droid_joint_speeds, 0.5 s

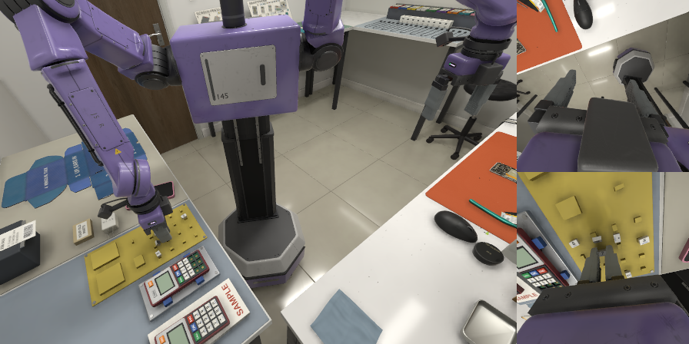R joints 139 16 5 121 130 27 96, 416 -257 23, 1 0 -100, -94 -35 -1, 14. L joints 157 -14 -53 117 51 -74 -43, 349 472 257, 0 0 -100, 0 -100 0, 94. Torso joints 779. Base. Camera 807 -6 559, -74 3 -67, 11 99 -7

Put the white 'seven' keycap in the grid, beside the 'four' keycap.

[0.11, 0.03, 0.08, -0.03, 0.01, 0.20, -0.10, 0.90, 0.00, 0.00, 0.00, 0.00, 0.00, 0.00, 0.00, 0.00, 0.000, 0.000, 0.000, 0.000]
